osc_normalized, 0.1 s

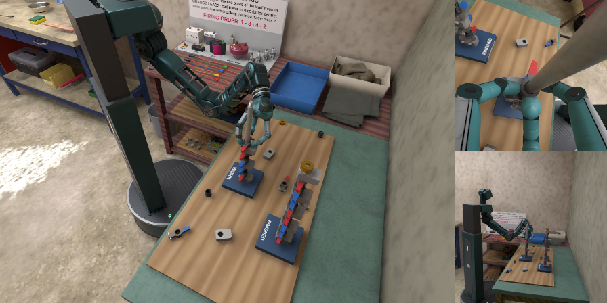R 171 -536 226, -63 -29 -72, -31 94 -11, 30, tips 0 -26 144, 19 11 155, 19 -11 99. Base. Camera -241 -1007 842, 39 56 -73, 83 -56 2

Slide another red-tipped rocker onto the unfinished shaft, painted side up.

[0.000, 0.000, 0.000, 0.000, 0.000, 0.000, 0.52, 0.000, 0.000, 0.000, 0.007, 0.004, -0.004, 0.000, 0.000, 0.000, 0.000, 0.000, 0.000]
